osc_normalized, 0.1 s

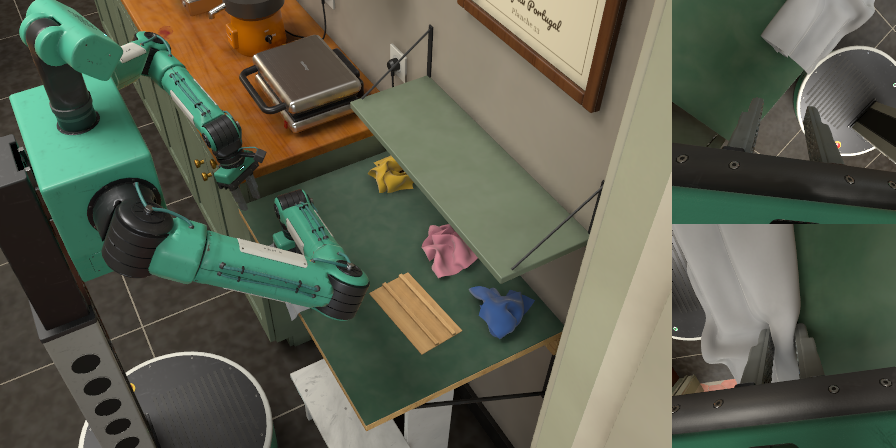R 447 -32 17, 0 0 -100, 100 0 0, 21. L 389 137 132, 13 -23 -97, -87 -50 0, 41. Base. Camera 25 -1251 1504, 28 63 -72, 89 -45 -5

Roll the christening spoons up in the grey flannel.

[0.005, -0.002, 0.039, 0.000, 0.000, 0.000, 0.67, 0.000, 0.000, 0.000, 0.000, 0.000, 0.000, 0.25, 0.000, 0.000, 0.000]
